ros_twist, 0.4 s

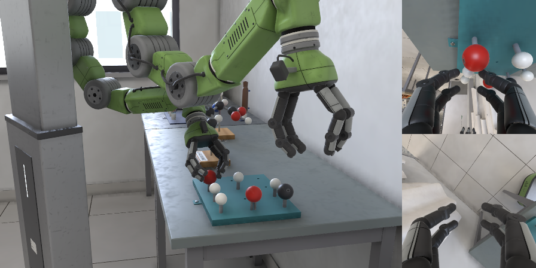R 64 -729 265, -1 -25 -97, -20 95 -24, 46, tips 18 -31 147, 18 31 146, -18 30 146, -18 -30 146. L 206 -329 72, -23 -66 -71, 94 -35 2, 33, tips 18 25 147, 18 -25 146, -18 -25 146, -18 25 147. Base. Camera -464 -1068 444, 63 73 -26, 76 -65 0

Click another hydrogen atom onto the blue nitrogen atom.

right_twist: {linear: {x: 0.000, y: 0.000, z: 0.000}, angular: {x: 0.00, y: 0.00, z: 0.00}}
right_gripper: {position: 0.046}
right_thumb: {thumb_x: 0.000, thumb_y: 0.000, thumb_z: 0.000}
right_index: {index_x: 0.000, index_y: 0.000, index_z: 0.000}
right_middle: {middle_x: 0.000, middle_y: 0.000, middle_z: 0.000}
right_ring: {ring_x: 0.000, ring_y: 0.000, ring_z: 0.000}
left_twist: {linear: {x: -0.004, y: -0.009, z: -0.017}, angular: {x: 0.02, y: 0.01, z: 0.00}}
left_gripper: {position: 0.033}
left_thumb: {thumb_x: 0.000, thumb_y: 0.000, thumb_z: 0.000}
left_index: {index_x: 0.000, index_y: 0.000, index_z: 0.000}
left_middle: {middle_x: 0.000, middle_y: 0.000, middle_z: 0.000}
left_ring: {ring_x: 0.000, ring_y: 0.000, ring_z: 0.000}
cmd_vel: {linear: {x: 0.000, y: 0.000}, angular: {z: 0.000}}
